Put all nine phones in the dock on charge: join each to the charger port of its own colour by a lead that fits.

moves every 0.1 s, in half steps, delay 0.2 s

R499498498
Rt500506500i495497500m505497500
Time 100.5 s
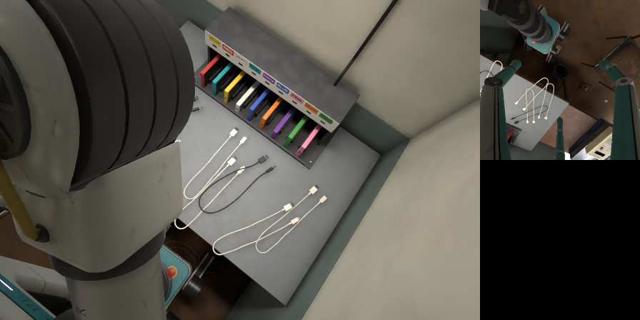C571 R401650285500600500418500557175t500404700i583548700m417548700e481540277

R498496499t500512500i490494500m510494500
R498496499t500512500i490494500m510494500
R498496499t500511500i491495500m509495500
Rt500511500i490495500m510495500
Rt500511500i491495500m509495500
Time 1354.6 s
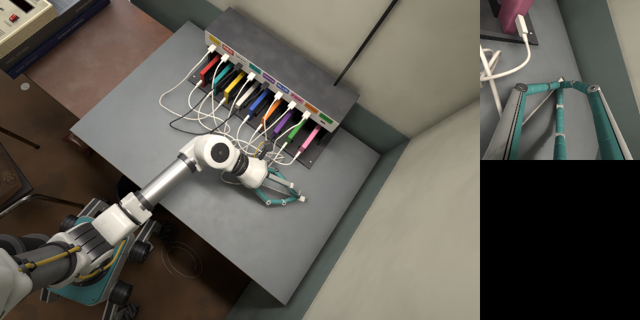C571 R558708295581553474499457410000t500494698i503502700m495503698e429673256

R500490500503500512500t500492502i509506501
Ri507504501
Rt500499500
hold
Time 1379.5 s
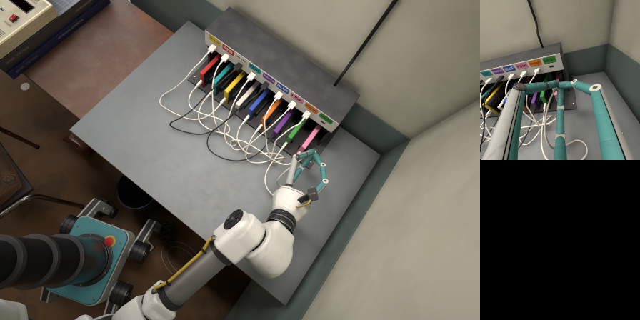C571 R562676313550535579549564440001t500491699i503502697m492506699e445670213

R494502481476514495500
R494502481475514493500
R494504481473514493500
R496504480473514493500
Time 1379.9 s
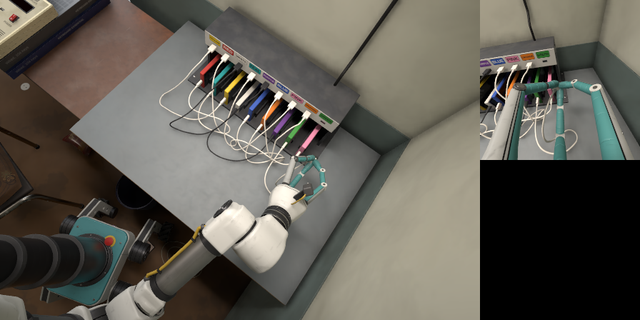C571 R562677310556543571546555430002t500491699i503502697m492505699e443671217

R497506482473514493500
R497506482473514493500
R495508483473514493500e493504527
R494510485476514495500e493504527
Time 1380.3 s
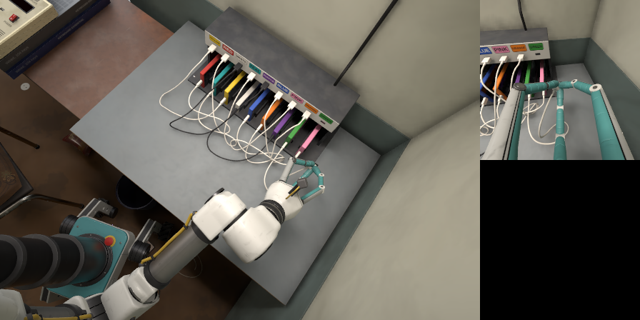C571 R562678306563550559542543420002t500491699i503502697m492505699e440673222

R495510485476514495500e493504527
R495512485473514493500e494504529
R496512487473514493500e494504531
R495514489473514493500e493504531
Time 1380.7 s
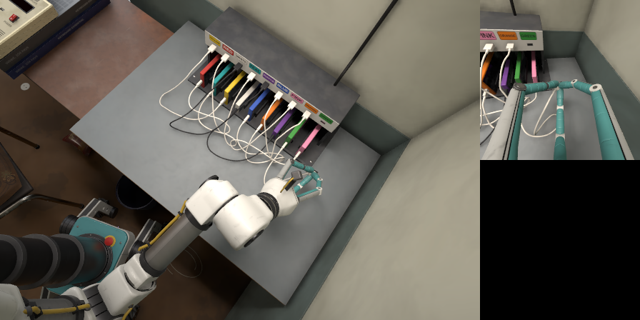C571 R562681302569557545536528411002t500491699i503502697m492505699e438674227

R495514489476514495500e493504531
R495516489476514495500e494504531
R495516489475514493500e494502529
R493518492475514493500
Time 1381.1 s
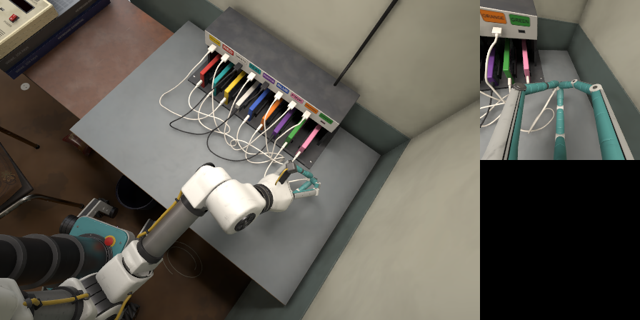C571 R562684299573560531529513405002t500491699i503502697m492505699e437674232

R493518492475514493500
R494518493476514495500
R496518493476514495500t500507497i498499499
R494518495476512495500
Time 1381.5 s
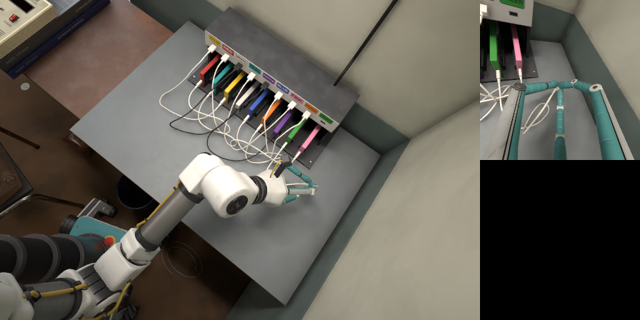C571 R561687297577561517522499403002t500491699i503502697m492505699e435675237

R494518495476512495500
R495520497475514493500
R495528497471516492500e508498529
R496534499466518491500
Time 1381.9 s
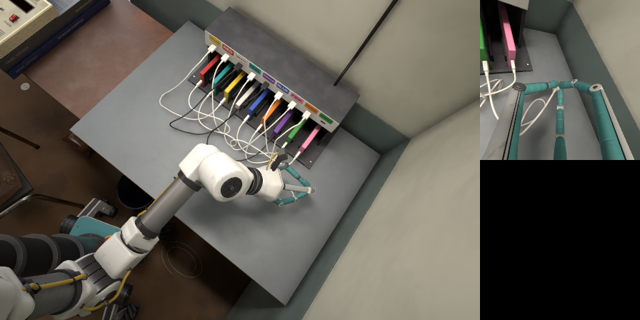C571 R561691295579561503515485402002t500491699i503502697m492505699e435675242

R495538497471516492500
R498536499477512494500
R498536499484508496500
R496536501487506498500
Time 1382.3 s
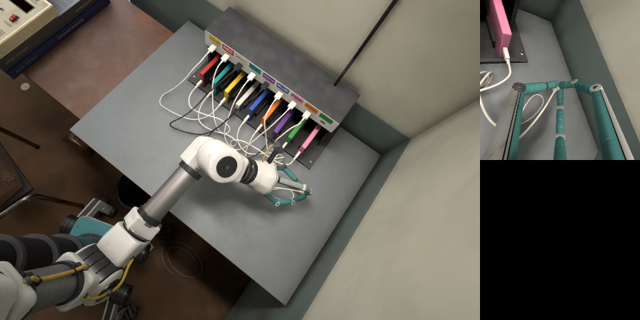C571 R561696294581557486505469405002t500491699i503502697m492505699e436674246

R496534501489506497500
R497532503489504497500
R499528502491504498500
R499524502493504498500
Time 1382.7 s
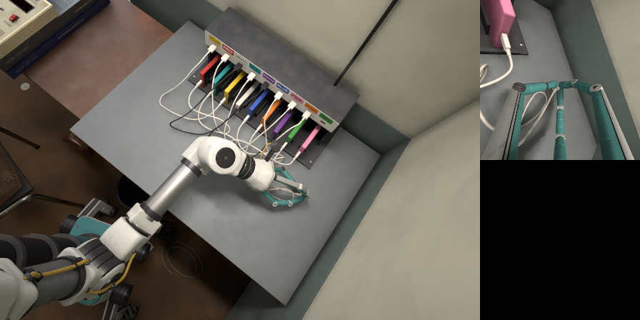C571 R561702294581554479501461408002t500491699i503502697m492505699e436674249

R498516501
R498508501498502499500
hold
hold
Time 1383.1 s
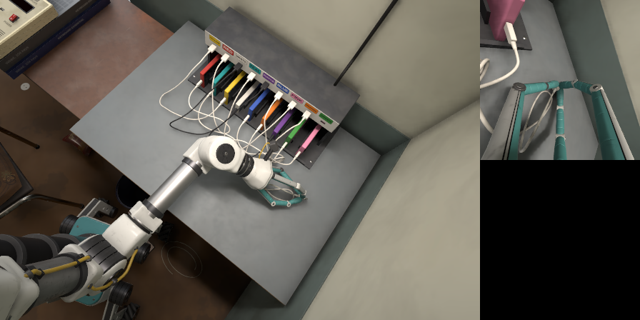C571 R561706294581552475499458409002t500491699i503502697m492505699e437674250

hold
R498500499
R498502499
R498502499
R498502499
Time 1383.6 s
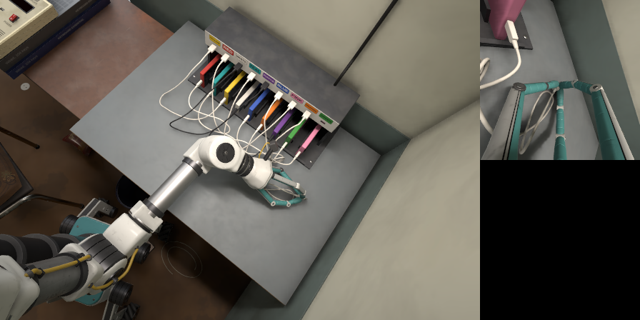C571 R561706294581552475499458409002t500491699i503502697m492505699e437674250

hold
hold
hold
hold
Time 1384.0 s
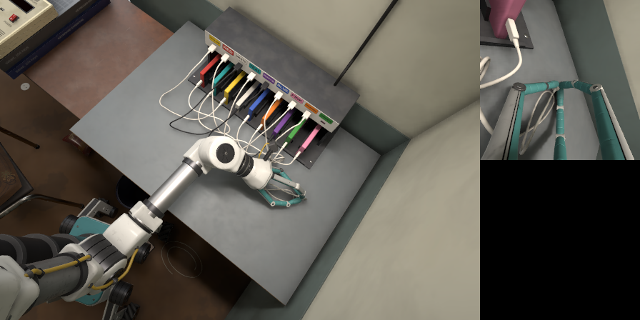C571 R561707294582552475499458409002t500491699i503502697m492505699e437674250

hold
hold
R499500498
hold
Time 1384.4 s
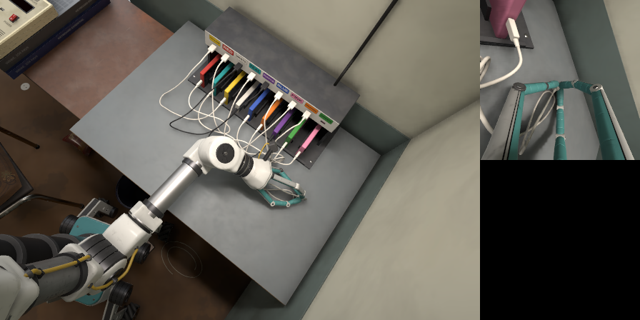C571 R561707294582552475499458409002t500491698i503502697m492505699e437674250

hold
Rt500506498m507493497
Rt500502499i499499500m502498499
Rt500499500i501500500m499500500
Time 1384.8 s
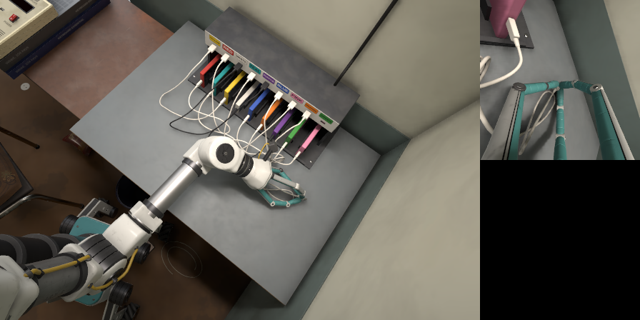C571 R561707294582552475499458409002t500491698i503502697m492505699e437674250

Rt500499500i501501500m499500500
R498498499t500499500i501501500m499500500
R498496499501500502500
R496496499
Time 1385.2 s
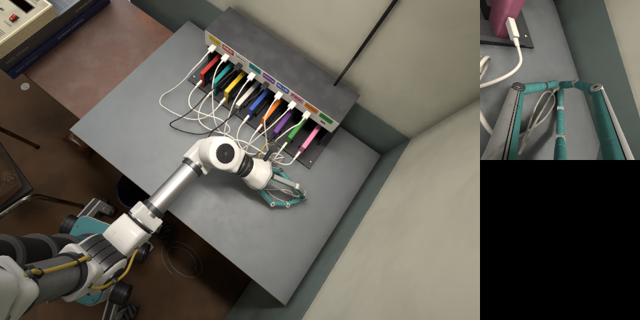C571 R561708294581552475499458409005t500490699i504503697m491506699e437674250

R492496500499502502500
R488498501
R486500502501500502500
R484500503501500504500
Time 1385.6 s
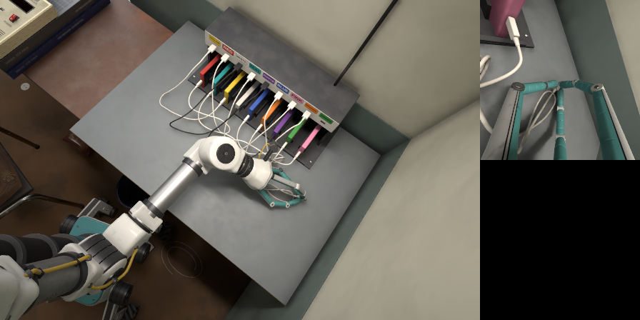C571 R561708294581553474499458409006t500489699i505503697m490507699e437674251

R484500503
R486500502
R488500503
Ri498498499
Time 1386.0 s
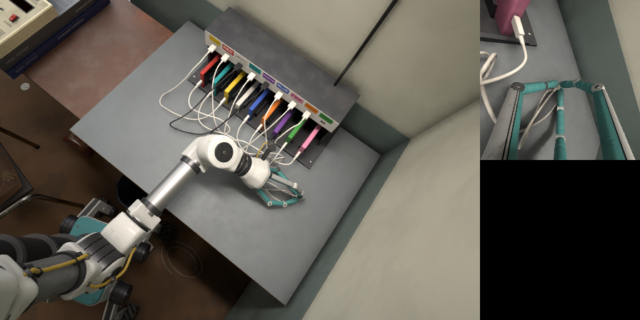C571 R559708295580554474500458409007t500489699i506504698m490507699e436674251

hold
Ri497497499
hold
Ri496497499
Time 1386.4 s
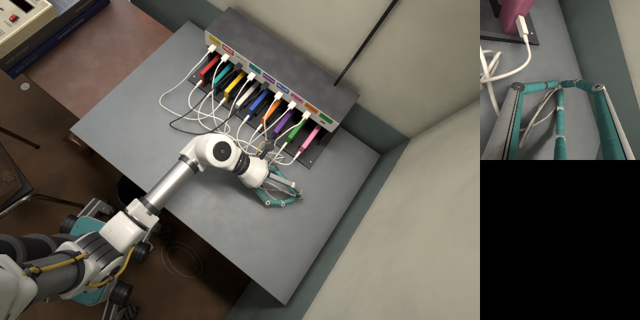C571 R558708295580555474500458409007t500489699i506504698m490507699e435674251

Ri496497498
Rt500501500i495496498
hold
Ri495496498
Rt500499499i496496497m499500499
R498496499
Rt500498500m499500500
R498494499i496497498
R498492499t500500501e509500495
R498492499t500501500
R498492499
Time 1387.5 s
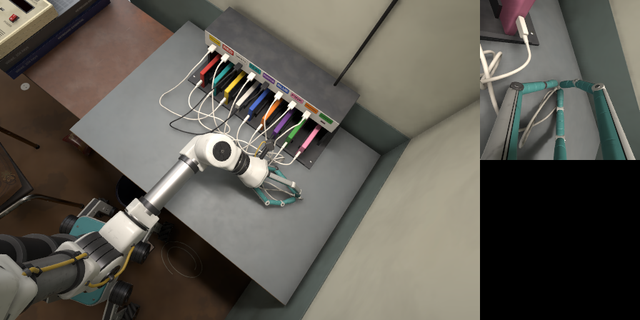C571 R558708295580555474500458409008t500487699i505502696m489507699e435674251

R496494499i499499500
R492494500i499500500
R488496501i501501501
R484496503i502502501
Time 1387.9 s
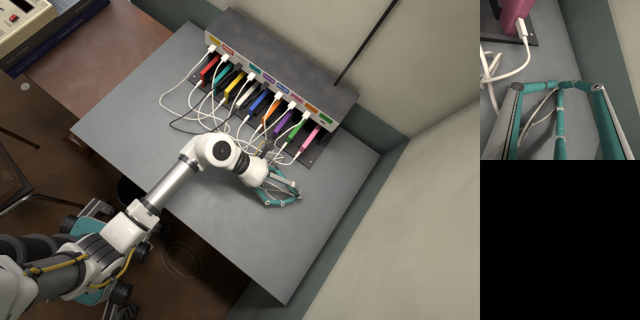C571 R557707295580555474500458409006t500489698i503501696m489507699e436674251

R484498503i503502501
R484500503
R486500502
R488502501
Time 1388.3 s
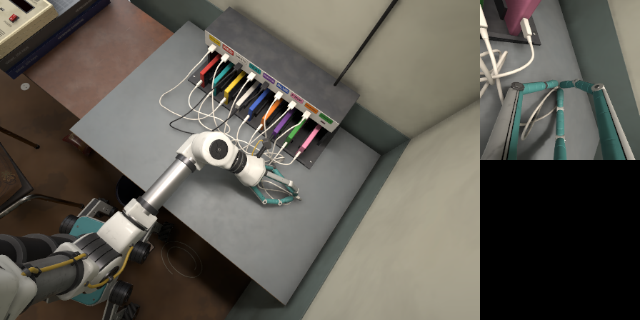C571 R555707296580555474500458409008t500489698i506503697m489507699e434674251

hold
R494500500
hold
hold
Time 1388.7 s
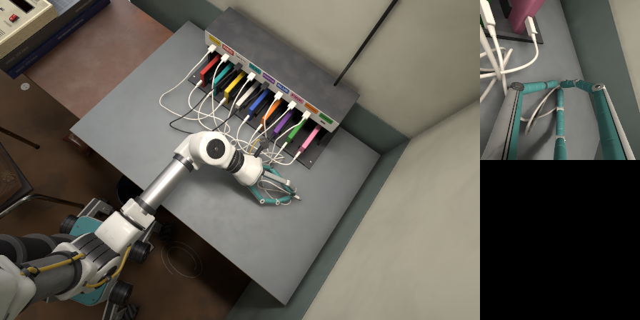C571 R554708296580555474500458409008t500489698i506504697m489507699e433674251

hold
R498498501
R500498500
R502498501
R502498501t500500501i503502503m501499501
R502500501t500502501i505503503m503498501
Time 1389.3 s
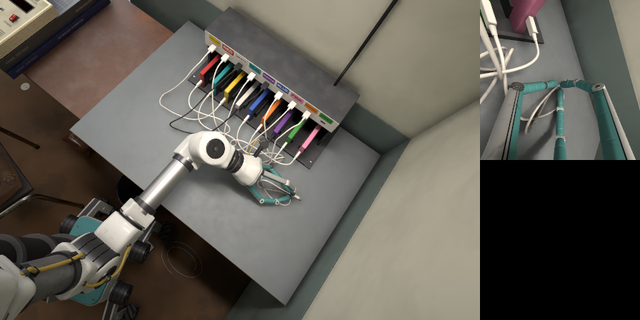C571 R554708296580555474500458409008t500489698i506504697m489507699e433674251

R500500500t500503501
Rt500504500i502501500m505497500
R498500499t500505500m505497500
Rt500505500m505496500
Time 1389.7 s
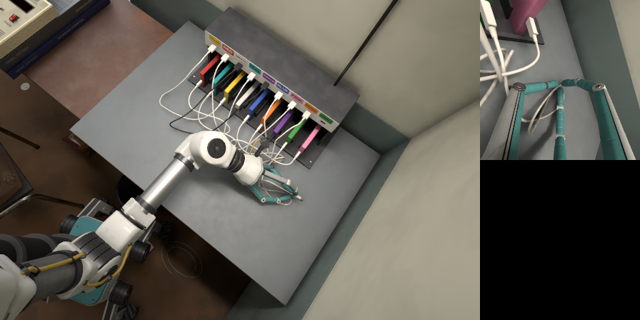C571 R554708297580555474500458409008t500491700i511506700m492505700e434674251

R498500499t500503499i497498499m504497498
Rt500506498i492495498m508494496
hold
Rt500506498i493496498m509493496
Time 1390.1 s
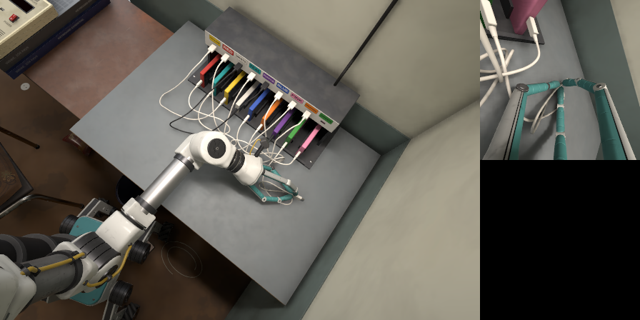C571 R554709297580555474500458409005t500493700i511506699m494505701e434674251

Rt500507497i492495497m510493496
Rt500508497i491494497m511492495
hold
hold
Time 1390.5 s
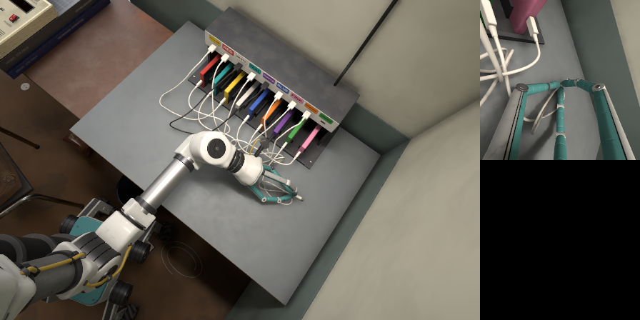C571 R554709297580554474500458409004t500494700i509506699m494505700e434674251

R498496499
R498494499
R499492498
R499490498
R499488498
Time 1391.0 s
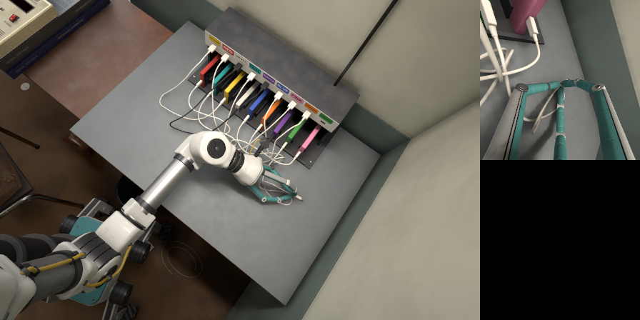C571 R554708297580554474500458409003t500494700i509506699m494505700e434674251

R499486498
R499486498
R499484498t500506498i497499499m509493496
R501486498t500507497i496498498m511492495
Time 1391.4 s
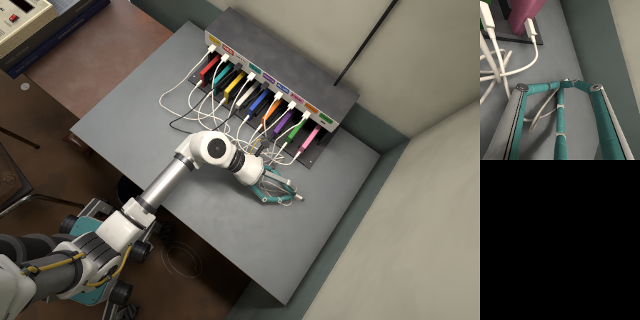C571 R555707296580555474500458409000t500494699i504502698m494505700e434674251

R501486498
R503488497
R503488497
R501490498
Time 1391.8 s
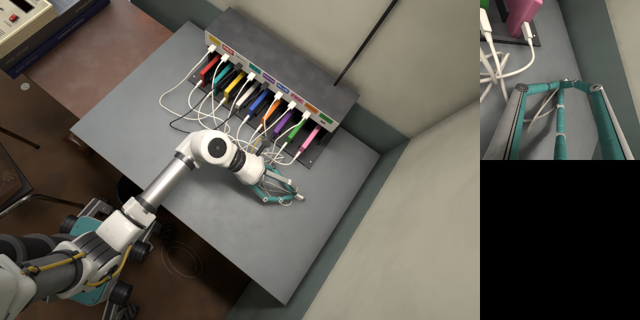C571 R555705296580555474500458409000t500494699i504502697m494505700e434674251

hold
hold
hold
hold
